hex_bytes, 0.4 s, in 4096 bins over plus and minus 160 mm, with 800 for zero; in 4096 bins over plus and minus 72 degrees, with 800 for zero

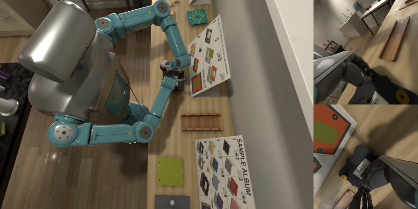R 54 837 469, 14 39 91, -6 92 -39, 4, tips 15 37 125, 21 57 125, 4 56 125. L 17 851 525, 0 100 1, 87 0 -49, 13, tips 12 -33 124, 24 -64 125, 6 -58 124. Base. Camera 1718, -6 95 32, 100 6 0

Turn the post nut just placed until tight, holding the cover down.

800800800800800800DD680080080080080080080080080080D80B8097FD8044D3CE081281180680080D7FF8007C380F800800800
